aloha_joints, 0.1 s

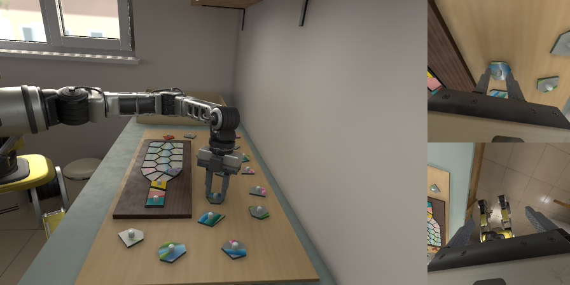R joints 155 29 -111 93 -34 103 -121, 320 -118 331, 0 0 -100, 0 -100 0, 110. L joints 71 83 -65 89 -87 92 129, 403 490 34, 6 -10 -99, 83 56 0, 33. Torso joints 224. Base. Camera 848 118 431, -72 57 -39, 60 80 7
[1.244, 1.455, -1.131, 1.552, -1.516, 1.611, 2.259, 0.30, 2.705, 0.509, -1.931, 1.618, -0.602, 1.800, -2.103, 1.00, 0.224, 0.000, 0.000, 0.000]

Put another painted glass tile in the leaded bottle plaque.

[1.238, 1.463, -1.134, 1.560, -1.516, 1.594, 2.259, 0.00, 2.705, 0.509, -1.931, 1.618, -0.602, 1.800, -2.103, 1.00, 0.224, 0.000, 0.000, 0.000]
